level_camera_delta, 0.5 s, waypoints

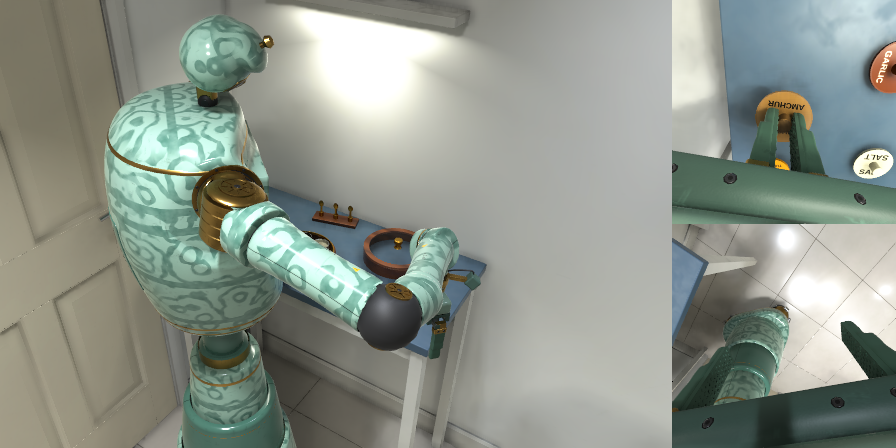R 198 827 857, 0 100 0, 28 0 -96, 110. L -379 990 1637, -1 100 2, 76 2 -65, 13. Base. Camera 1051, 1 55 83, 100 -3 0

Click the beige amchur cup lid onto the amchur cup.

R500500500 L653453396499566500487 B500500500
